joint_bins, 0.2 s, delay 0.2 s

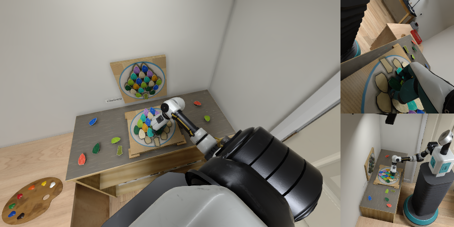R joints 5 23 96 56 -82 -80, 417 -273 38, 18 -6 -98, 19 98 -3, 16, tips 16 26 124, 15 70 125, 7 43 68, -10 41 60, -22 40 54. Torso joints 451. Base. Head -40 52. Camera 48 -53 746, 47 -39 -79, -64 -77 0

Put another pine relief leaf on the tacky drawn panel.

127 131 134 130 126 133 66 128 126 128 128 128 128 128 128 129 128 128 130 128 128 130 128 128 128 128 128 128
